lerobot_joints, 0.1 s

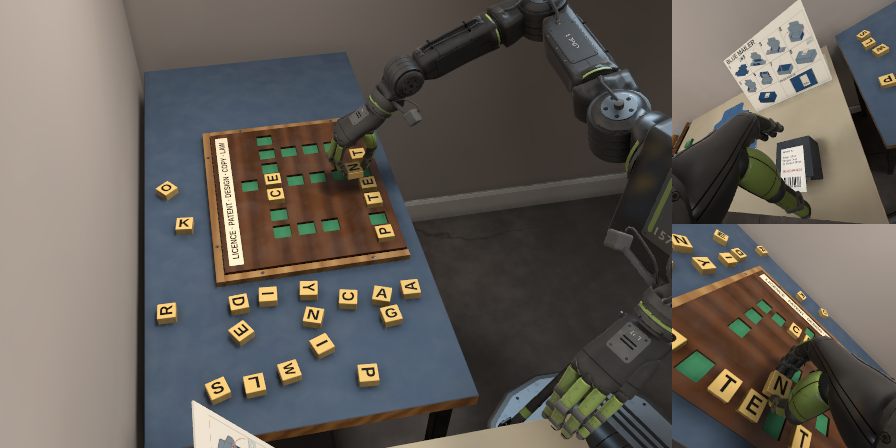R joints 67 114 -87 103 92 -33 5, 309 -610 71, 0 0 -100, 97 -26 0, 29, tips 15 24 124, 23 68 125, 6 68 125, -10 42 56, -22 41 51. L joints 105 36 -84 129 71 -95 92, 401 79 222, 1 0 -100, -100 0 -1, 96, tips 15 12 123, 21 -106 124, 4 -106 125, -13 -107 122, -28 -104 102. Torso joints 363. Base. Camera 934 307 1016, -38 -59 -71, -85 53 0
{"right_j1.pos": 67.4, "right_j2.pos": 114.1, "right_j3.pos": -87.5, "right_j4.pos": 102.5, "right_j5.pos": 92.1, "right_j6.pos": -33.2, "right_j7.pos": 4.7, "right_grip.pos": 30, "right_thumb_x.pos": 15.4, "right_thumb_y.pos": 24.1, "right_thumb_z.pos": 123.9, "right_index_x.pos": 23.1, "right_index_y.pos": 68.4, "right_index_z.pos": 124.9, "right_middle_x.pos": 6.2, "right_middle_y.pos": 68.0, "right_middle_z.pos": 125.0, "right_ring_x.pos": -10.3, "right_ring_y.pos": 42.2, "right_ring_z.pos": 56.2, "right_little_x.pos": -21.9, "right_little_y.pos": 41.5, "right_little_z.pos": 50.9, "left_j1.pos": 104.9, "left_j2.pos": 36.0, "left_j3.pos": -84.2, "left_j4.pos": 129.3, "left_j5.pos": 71.2, "left_j6.pos": -95.3, "left_j7.pos": 91.6, "left_grip.pos": 100, "left_thumb_x.pos": 15.1, "left_thumb_y.pos": 12.0, "left_thumb_z.pos": 123.1, "left_index_x.pos": 21.1, "left_index_y.pos": -105.7, "left_index_z.pos": 124.2, "left_middle_x.pos": 4.0, "left_middle_y.pos": -106.2, "left_middle_z.pos": 125.3, "left_ring_x.pos": -12.5, "left_ring_y.pos": -106.9, "left_ring_z.pos": 121.6, "left_little_x.pos": -28.1, "left_little_y.pos": -104.4, "left_little_z.pos": 102.2, "t1.pos": 362.8, "forward.pos": 0.0, "left.pos": 0.0, "turn_left.pos": 0.0}

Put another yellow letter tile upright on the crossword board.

{"right_j1.pos": 69.3, "right_j2.pos": 117.9, "right_j3.pos": -93.1, "right_j4.pos": 101.9, "right_j5.pos": 91.3, "right_j6.pos": -30.1, "right_j7.pos": 5.8, "right_grip.pos": 15, "right_thumb_x.pos": 16.2, "right_thumb_y.pos": 39.3, "right_thumb_z.pos": 120.0, "right_index_x.pos": 22.5, "right_index_y.pos": 61.2, "right_index_z.pos": 123.2, "right_middle_x.pos": 6.0, "right_middle_y.pos": 59.9, "right_middle_z.pos": 122.2, "right_ring_x.pos": -10.5, "right_ring_y.pos": 42.4, "right_ring_z.pos": 56.1, "right_little_x.pos": -21.5, "right_little_y.pos": 41.5, "right_little_z.pos": 50.8, "left_j1.pos": 104.9, "left_j2.pos": 36.0, "left_j3.pos": -84.2, "left_j4.pos": 129.2, "left_j5.pos": 71.1, "left_j6.pos": -95.3, "left_j7.pos": 91.6, "left_grip.pos": 100, "left_thumb_x.pos": 15.1, "left_thumb_y.pos": 12.0, "left_thumb_z.pos": 123.1, "left_index_x.pos": 21.1, "left_index_y.pos": -105.7, "left_index_z.pos": 124.2, "left_middle_x.pos": 4.0, "left_middle_y.pos": -106.2, "left_middle_z.pos": 125.3, "left_ring_x.pos": -12.5, "left_ring_y.pos": -106.9, "left_ring_z.pos": 121.6, "left_little_x.pos": -28.1, "left_little_y.pos": -104.4, "left_little_z.pos": 102.2, "t1.pos": 363.3, "forward.pos": 0.0, "left.pos": 0.0, "turn_left.pos": 0.0}
